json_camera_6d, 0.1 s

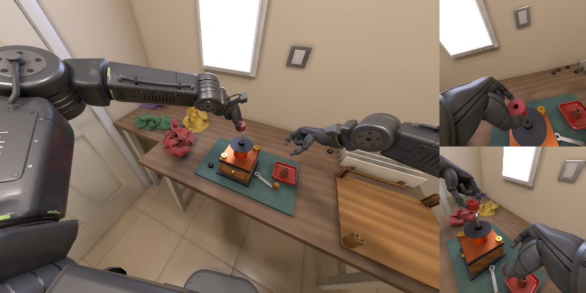R 235 4 490, -53 61 59, -2 -70 71, 22, tips 13 15 104, 13 64 105, 5 37 63, -9 34 55, -18 33 50. L 72 -78 522, 43 69 58, -17 69 -70, 17, tips 14 -19 104, 13 -59 105, 6 -37 53, -9 -36 47, -18 -35 43. Base. Camera 576, 0 -71 -70
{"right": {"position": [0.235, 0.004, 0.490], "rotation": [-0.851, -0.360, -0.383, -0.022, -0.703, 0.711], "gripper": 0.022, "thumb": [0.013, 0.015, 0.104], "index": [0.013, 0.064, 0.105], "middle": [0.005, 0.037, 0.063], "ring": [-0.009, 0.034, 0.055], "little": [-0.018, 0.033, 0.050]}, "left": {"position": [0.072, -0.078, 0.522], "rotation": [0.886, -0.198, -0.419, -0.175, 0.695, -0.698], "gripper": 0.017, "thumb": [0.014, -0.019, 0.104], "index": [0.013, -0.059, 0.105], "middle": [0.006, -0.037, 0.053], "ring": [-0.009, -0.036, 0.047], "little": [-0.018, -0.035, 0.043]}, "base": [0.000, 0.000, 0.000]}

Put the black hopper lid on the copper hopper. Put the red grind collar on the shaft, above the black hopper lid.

{"right": {"position": [0.235, 0.004, 0.490], "rotation": [-0.850, -0.360, -0.383, -0.022, -0.703, 0.711], "gripper": 0.023, "thumb": [0.013, 0.016, 0.104], "index": [0.013, 0.064, 0.105], "middle": [0.005, 0.037, 0.062], "ring": [-0.009, 0.034, 0.055], "little": [-0.018, 0.033, 0.049]}, "left": {"position": [0.079, -0.077, 0.523], "rotation": [0.886, -0.197, -0.419, -0.175, 0.696, -0.697], "gripper": 0.002, "thumb": [0.013, -0.034, 0.100], "index": [0.014, -0.045, 0.101], "middle": [0.006, -0.038, 0.053], "ring": [-0.009, -0.036, 0.047], "little": [-0.018, -0.035, 0.043]}, "base": [0.000, 0.000, 0.000]}
